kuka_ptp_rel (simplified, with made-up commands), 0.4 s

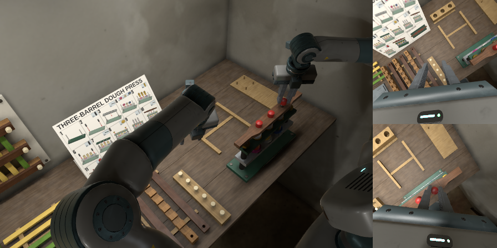R joints 135 65 -107 122 -73 103 99, 467 -392 263, 14 -14 -98, -70 -71 0, 22. L joints 143 20 -115 110 -61 61 53, 543 10 314, 34 -16 -93, -43 -90 0, 47. Torso joints 583. Base. Camera 113 351 997, 53 -41 -75, -66 -75 -6

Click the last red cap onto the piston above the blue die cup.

R: PTP_REL {A1 -0.92, A2 0.33, A3 -0.24, A4 0.65, A5 -0.93, A6 -0.76, A7 0.24}
R: GRIP(0.0)
